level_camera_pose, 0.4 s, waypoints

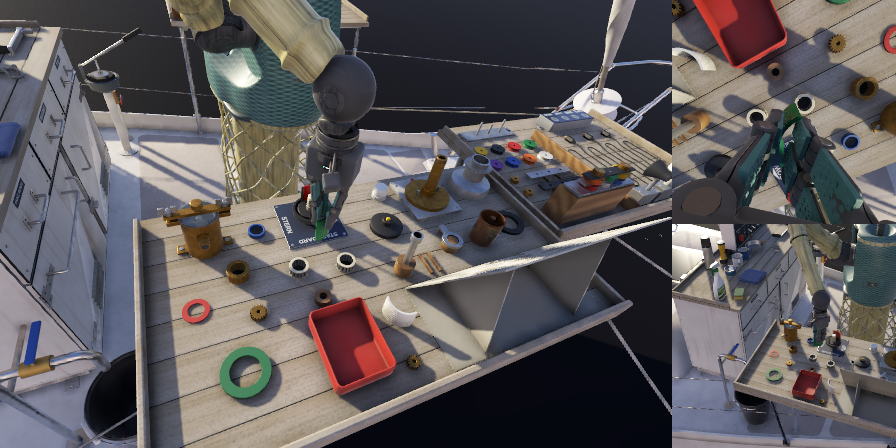R 36 437 459, 0 100 -1, -93 0 36, 13. Base. Camera 629, 9 71 70, 99 -12 0
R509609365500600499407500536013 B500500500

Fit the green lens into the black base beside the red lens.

R509613398500600501416499554009
